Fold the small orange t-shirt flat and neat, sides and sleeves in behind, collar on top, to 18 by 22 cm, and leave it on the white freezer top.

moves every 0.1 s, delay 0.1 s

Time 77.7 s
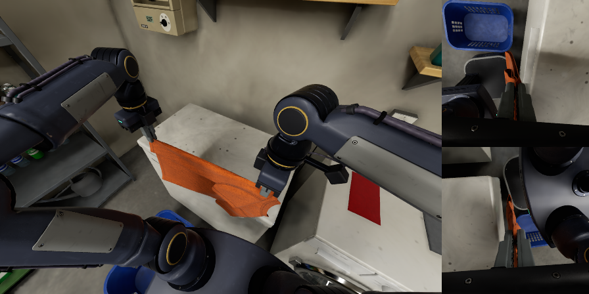C549 R528591289495600493447491415005e582533235 L443592337501600500553500585003e429535260 E520549

R500514499 L500513499
R501514499 L500514499
R501515499 L501515499
R501516500 L501516500
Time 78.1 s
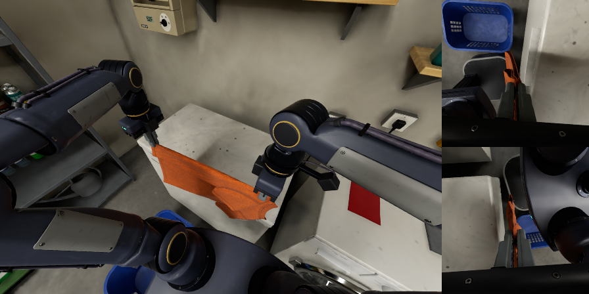C549 R528598289495600493447491415005e582533235 L443598337501600500553500585003e429535260 E520549

R501517500 L501517500
R501518500 L501518500
R501518500 L501518500
R502519501 L501519501
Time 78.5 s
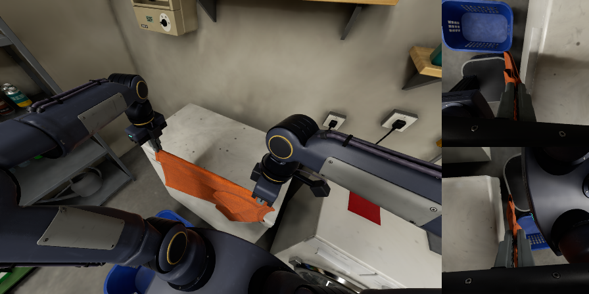C549 R528606290495600493447491415005e583533237 L443606337500600500553500585003e429534261 E520549

R502520502e504503510 L502520502
R503521502 L502520503
R503521503 L503521504
R504521504 L504520504
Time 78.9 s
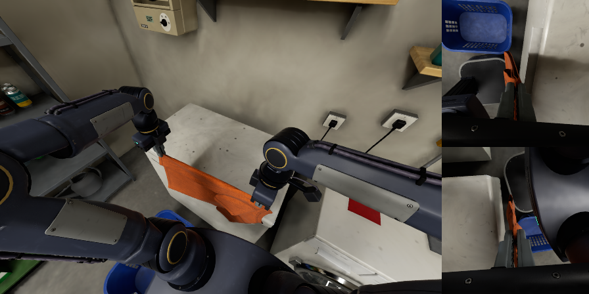C549 R529615291495600493447491415005e584534241 L444615339501600500553500585003e430534265 E520549

R505520506 L505519506
R506518509 L506518508
R507517511 L507517511
R509515513 L508515513
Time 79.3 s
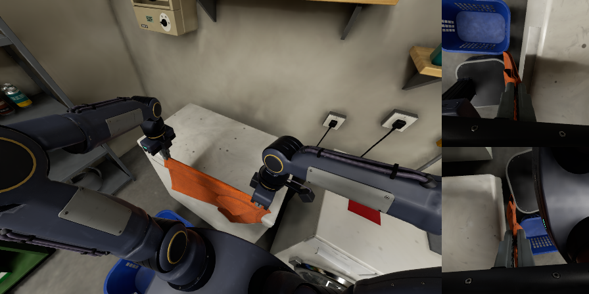C549 R531623295495600493447491415005e585536247 L446623342500600500553500585003e432533272 E520549

R511512515 L510512515
R512510517 L511510517
R513510518 L513509519
R513509520501500499500 L513508520
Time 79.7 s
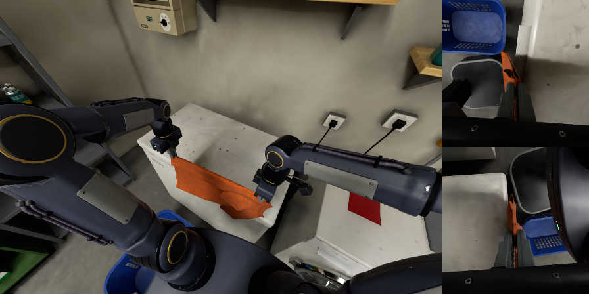C549 R536628303495600492447491415005e586538253 L451628350501600500553500585003e435534282 E520549

R514508521 L514507520
R514507521502500499500 L514507521
R514507521 L514507521
R514508521 L513508521
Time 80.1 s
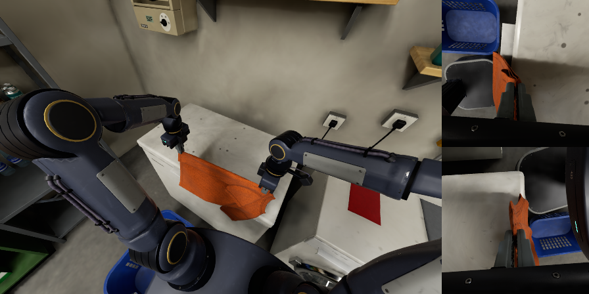C549 R542632312497600494447493415005e587540259 L457632359500600500553500585003e438536293 E520549

R514508520501500499500 L513508520
R514508520502499499500 L513508520
R513508520502500499500 L513508520
R513509520 L513509520
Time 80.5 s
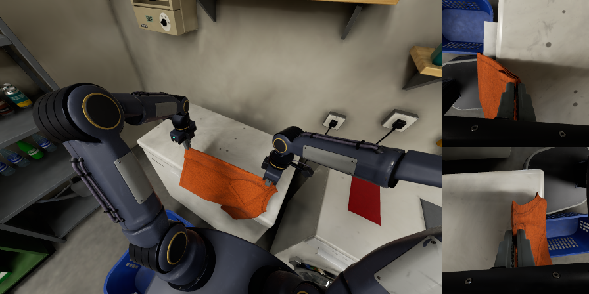C549 R548635321498600496448495415005e589544265 L462636368501600500553500585003e442539303 E520549

R513509519501500499500 L512509519
R513509520502500499500 L512509519
R512509519 L512508518
R513510518 L512509518
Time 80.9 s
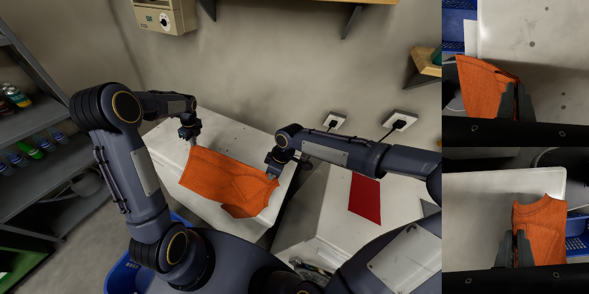C549 R553640330499600497447497415005e590547270 L468640377500600500553500585003e446543311 E520549

R513510518501500499500 L512509519
R512509519502500499500 L512509519
R512509519 L511509518
R512510518 L512510517
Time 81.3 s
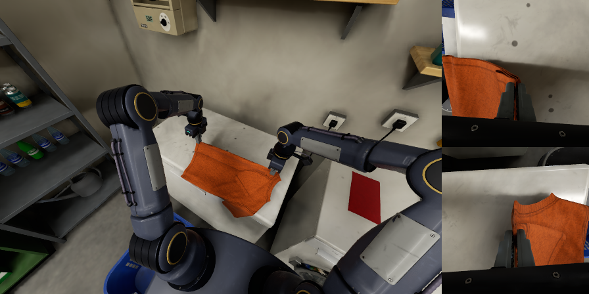C549 R558644338499600499448499415005e591552276 L473644385500600500553500585003e451548319 E520549

R512510517501500499500 L512510517
R512509517 L511509518501500500500
R511509516 L511509517502500499500
R511510516 L511510517502500499500
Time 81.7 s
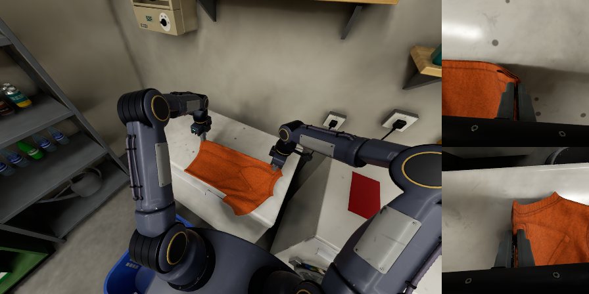C549 R563649346500600499448499415005e591556281 L478649393501600501553499585003e454554326 E520549

R511510516 L511510517502500499500
R511509516 L510509516502500499500
R510509515 L510509515503500499500
R510509514 L509509515
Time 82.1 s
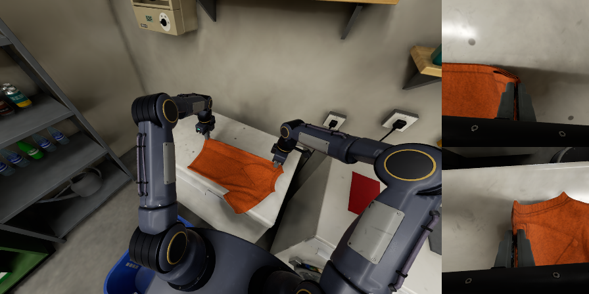C549 R568653353500600499448499415005e592562286 L482653400503600504553496585003e458560331 E520549

R510509514 L509509515502500499500
R509510514 L509509514
R508509513e503516511 L509508513502500499500
R508508512 L509508512502500499500
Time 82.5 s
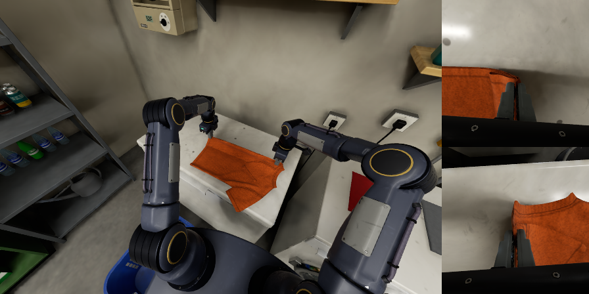C549 R572657359500600499448499415005e592568290 L486657407504600506553493585003e461566335 E520549

R509508512 L508508512502500499500
R508508512 L507507512
R508507511 L508506512502500499500
R507506510 L508506511
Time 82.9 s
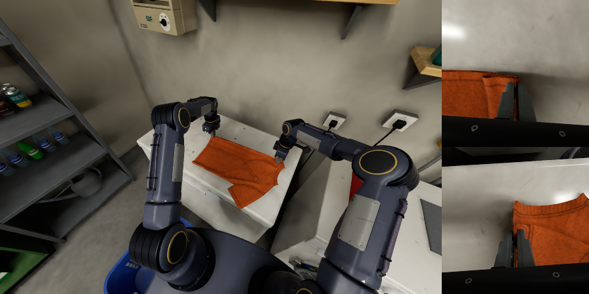C549 R575661365500600499448499415005e592573294 L490661412505600508553491584003e463572339 E520549

R507506509 L507505510
R507506509 L506505509501500500500
R506505509 L506505509502500499500
R506504508 L506504508
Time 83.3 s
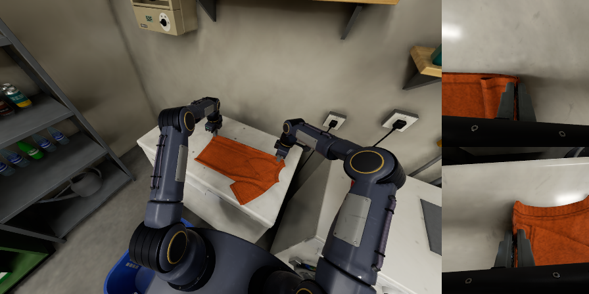C549 R578664369500600499448500415005e592578297 L493664417506599510553489584003e465577341 E520549

R505504508 L505504508
R505503507 L505503508501500500500
R505503506 L505503507502500499500
R504502505 L504502505
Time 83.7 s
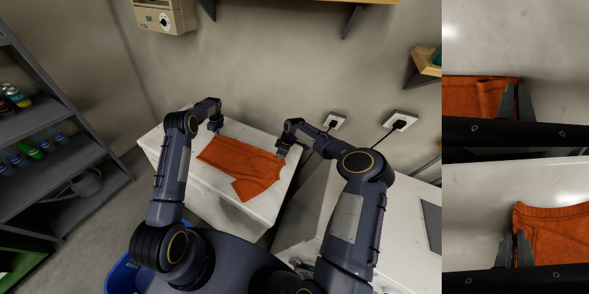C549 R580666373500600499448499415005e591581299 L495666421507599511552487584003e467581343 E520549

R503501503 L502501503
hold
hold
hold
hold
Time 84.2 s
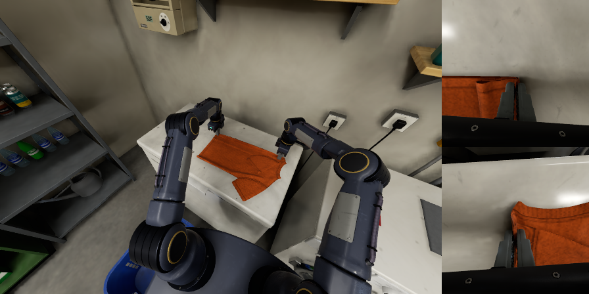C549 R581666374500600500448500415005e591582300 L496666422508599512552486584003e468583344 E520549

R500499500500500500504 L501499500501500500510
R501499502501501500511 L502499502502500499513
R502499503 L502499503502500499500
R503499503500500500519 L502498503502500499521
R502499503 L503498503502500499500
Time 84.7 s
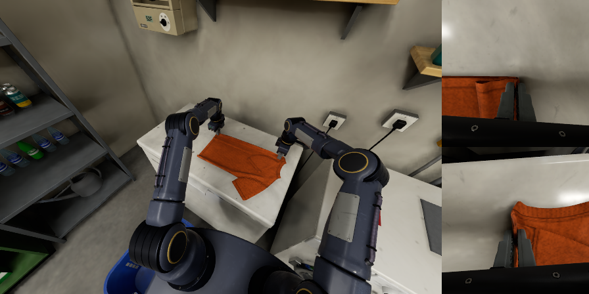C549 R581666375500600500447500415020e590584301 L496666423509599514552484584014e468583344 E520549

R502499503500500500508 L503499503503500499511
R502499503501500500500 L503499503503500498500
R502500503502500499504 L503498503504500498504
R503499503503500499500 L503498503503500498500
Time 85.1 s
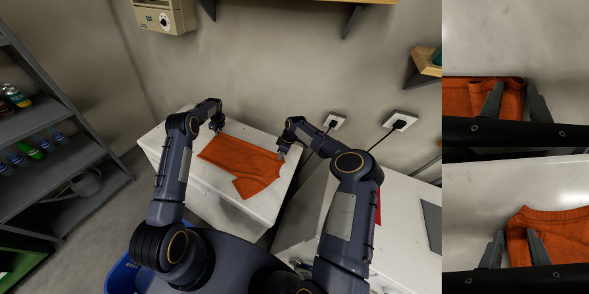C549 R582666377500600500447500415036e590585301 L498666425511598517552479583036e467582344 E520549

R503498503503500499500 L503498503503500498500
R504497504502500499500 L503497505503500498500
R503496505502500498500 L503495505503500498500
R503494505 L504493505503500498500
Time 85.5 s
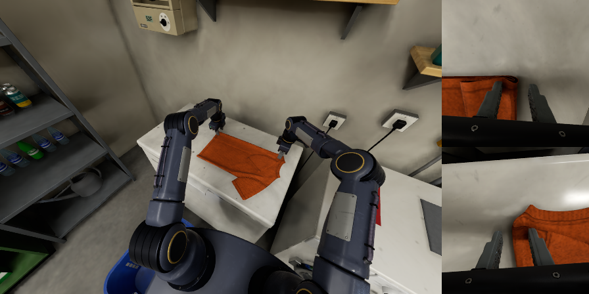C549 R584666379502600504447504415036e589584301 L499665427514597522551474582036e467582344 E520549

R503490504502500499500 L503490504503500499500
R502484502 L502484502
R501480500 L500480500
R500485499 L500486498
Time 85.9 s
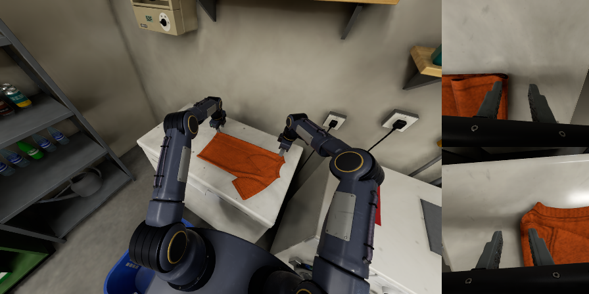C549 R585661381503600506447507415036e589582301 L500660429515596525551471581036e467580343 E520549

hold
hold
L500499499
R499499497 L499498498
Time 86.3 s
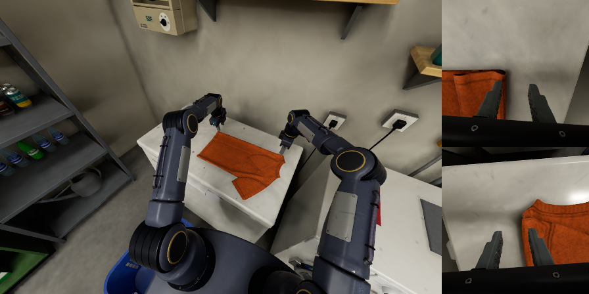C549 R585658381503600506447507415036e588582301 L500658429515596525551471581036e467580342 E520549

R493497491 L496497493499500500500
R486495485 L493495487
R480493480 L490493482498500501500
R477492476499500500500 L488491480497500502500
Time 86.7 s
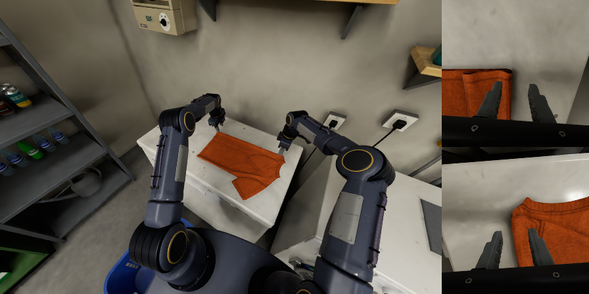C549 R579657376503600506447507415036e589576297 L497656424514596523551473582036e464575340 E520549

R475491474 L487492479496500502500
R471491471499500501503e501481487 L486492476496500502500
R469491469499500501500 L484492474496500502500
R468492467499500501500 L484492472496500503500
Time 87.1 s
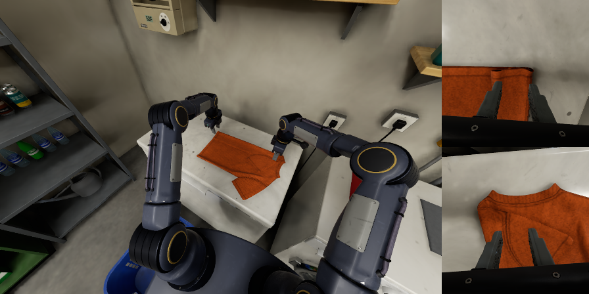C549 R568653364503600505447505415036e589566291 L491653415511598518552479583036e460566336 E520549

R466494466499500501500 L483493472496500503500
R465496465498500501500 L483495471496500503503e494483487
R465497464 L482497471495500503500e494485487
R465498464499500501500 L483498471495500502500e493487488
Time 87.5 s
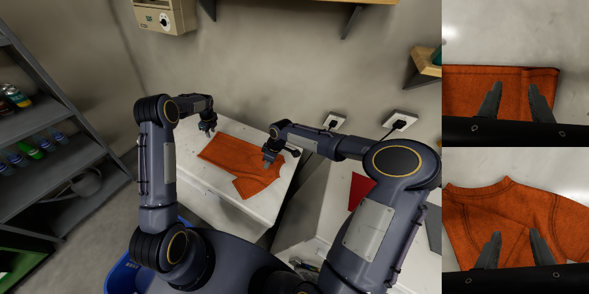C549 R553651350502600503447504415039e586558286 L484651404507599512552486584039e457558330 E520549

R466500465499500501500 L482500471496500502500
R466501466 L483502472496500503500
R469503469498500501500 L485503474496500503500
R472504471 L486503475496500502500
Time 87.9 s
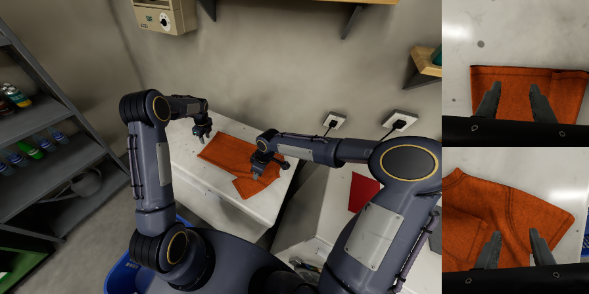C549 R539652336501600502447502415039e581553283 L477652392504600506553493585039e453553325 E520549

R474504473 L486503478496500502500
R475503474499499501500 L487503479497500502500
R479503478 L490503482497500502500
R484503482 L492503486
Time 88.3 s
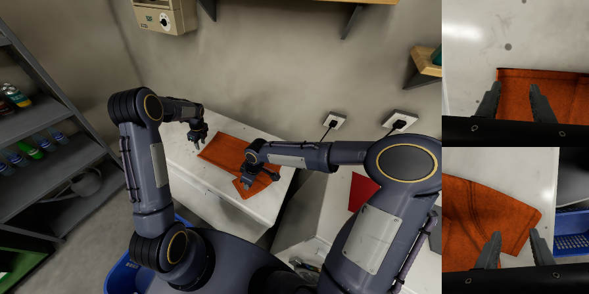C549 R528654326500600500448500415039e576550283 L471654384501600501553498585039e451550322 E520549

R491502489 L495501491
R497500496
hold
hold
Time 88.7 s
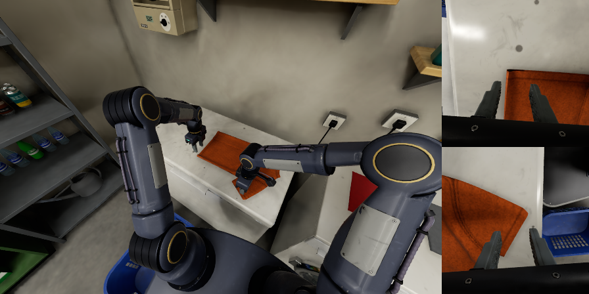C549 R526655323500600500448500415039e575550283 L470654382501600500553499585039e450550321 E520549

hold
hold
R502504499 L501504498
R503510499 L500510497500500500496
R504514499 L500515497
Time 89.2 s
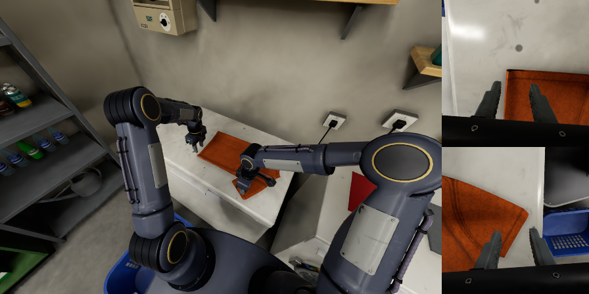C549 R526657323500600500447500415039e575551284 L470656381501600500553499585039e450550321 E520549

R504517498500500500497 L500517497500500501493
R504517498 L500517497
R504517498e502509510 L500517496500500500493
R503514499500501500495 L499514497
